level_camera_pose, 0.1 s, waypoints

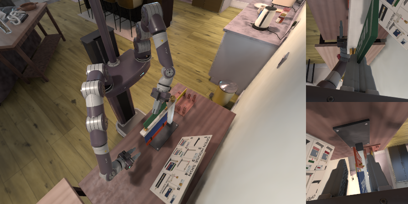R -130 913 252, 55 55 62, -74 -2 67, 36. L -2 643 396, -31 74 -60, 73 -22 -65, 4. Base. Camera 1071, -2 81 58, 100 2 0
R467728313555555562426498567036 L500661349469574440573478435004 B500500500

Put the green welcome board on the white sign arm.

R467728313556556561427498568036 L499662349469574440573478435000
